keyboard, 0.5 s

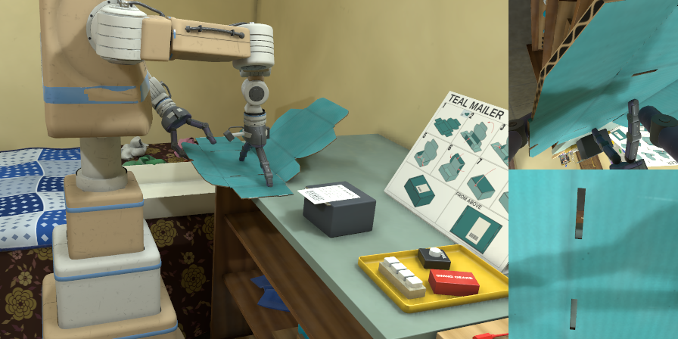R 30 520 1394, 6 100 3, -37 0 93, 126, tips 0 -102 126, 0 102 128. L -133 491 1525, 68 58 -45, 71 -34 62, 77, tips 0 46 146, 0 -47 147. Base. Camera 1336, 2 34 94, 100 -5 0

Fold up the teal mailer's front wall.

L> d31 r39 w9 k1 e3 j2 x12 index 0 3 0
